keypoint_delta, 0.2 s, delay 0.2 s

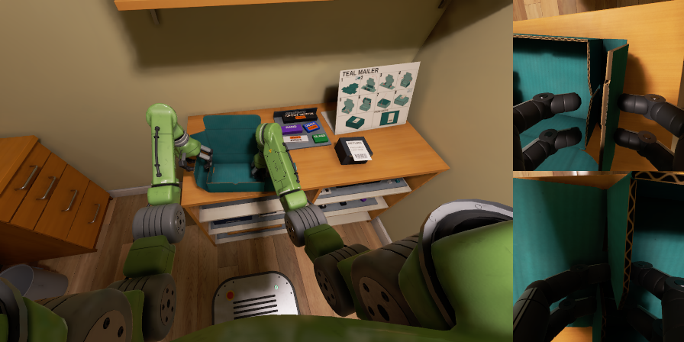R 30 704 470, -5 100 5, -99 -4 -14, 0, tips 18 6 134, 18 18 140, -18 6 133, -18 -8 134. L -221 614 449, 22 98 2, -97 22 -6, 31, tips 19 24 131, 18 -23 131, -18 -23 131, -18 23 131. Base. Camera 1476, 0 82 57, 100 0 0

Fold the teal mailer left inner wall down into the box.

R499514499503499497503500497t500516486i500481495m500491497r500510496 L545478505510499499501499498t499498500i500500500m500500499r500500500 B500500500
